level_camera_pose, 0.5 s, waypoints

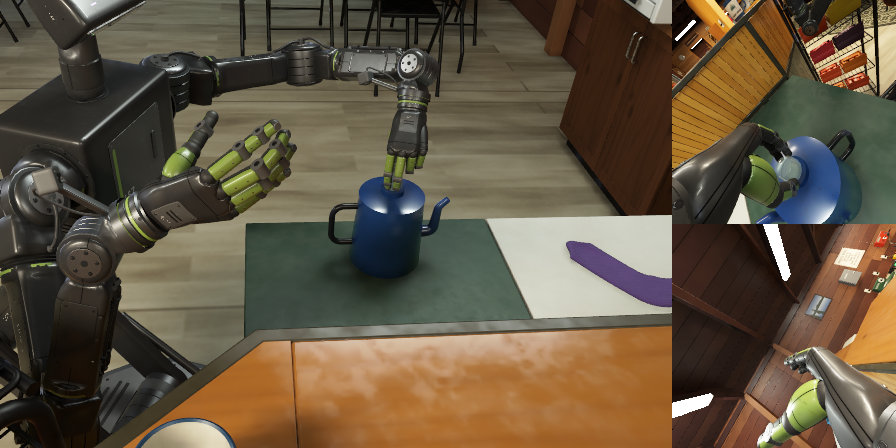R -87 348 619, 52 -47 72, 69 -27 -67, 96, tips 15 -12 123, 21 106 124, 4 106 125, -13 107 122, -28 104 102. L 158 700 1066, 0 100 -1, 17 1 99, 31, tips 16 -24 124, 24 -69 125, 6 -70 125, -10 -42 56, -22 -42 51. Base. Camera 909, 3 61 79, 100 -6 0
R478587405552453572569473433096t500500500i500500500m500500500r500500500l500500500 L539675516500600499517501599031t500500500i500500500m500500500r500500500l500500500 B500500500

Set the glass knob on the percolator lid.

L539676516500600500588500547016t500486496i498507499m500507498
